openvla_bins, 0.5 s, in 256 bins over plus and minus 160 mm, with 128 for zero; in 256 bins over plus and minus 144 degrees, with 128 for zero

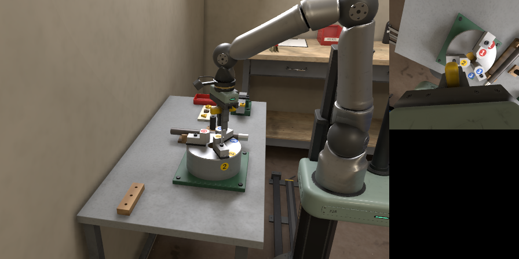R 91 -18 1093, 0 90 44, -39 -40 83, 17. Base. Camera 677, 0 -90 -44

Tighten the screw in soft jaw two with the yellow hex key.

128 119 124 128 126 127 0 128 128 128
